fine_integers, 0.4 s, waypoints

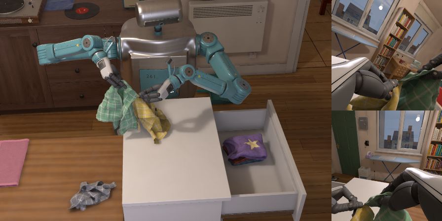R 477 -157 464, 16 63 -76, 99 -11 12, 0, tips 20 43 124, 22 54 127, 5 36 119. L 480 -81 401, -1 -95 -30, -100 1 -1, 0, tips 34 -50 120, 20 -46 124, 5 -36 119. Base. Camera 1986 -29 1600, -76 2 -65, 5 100 -2
47722,-15734,46411,-19274,-18118,-8236,0,1955,4288,12423,2186,5421,12679,500,3586,11860,48041,-8107,40078,14168,-14459,10475,0,3362,-5000,11972,2047,-4629,12424,500,-3604,11922,0,0,0

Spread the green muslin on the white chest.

49591,-17154,47990,-19276,-18048,-8401,0,2016,7621,10544,1857,2528,11182,499,3557,11846,48374,-7554,39476,14372,-14376,10418,0,2044,-7105,10788,1795,-2457,11205,500,-3583,11873,-2,1,0
